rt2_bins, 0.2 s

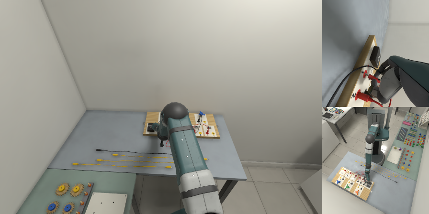R 732 -145 46, 45 -62 -64, 82 57 2, 1, tips 18 35 106, 18 56 109, 7 45 63. Base. Camera 19 141 873, 72 -29 -63, -37 -93 0

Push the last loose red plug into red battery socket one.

0 126 131 128 133 129 128 255 128 128 128 128 128 128 128 128 128 128 128 128
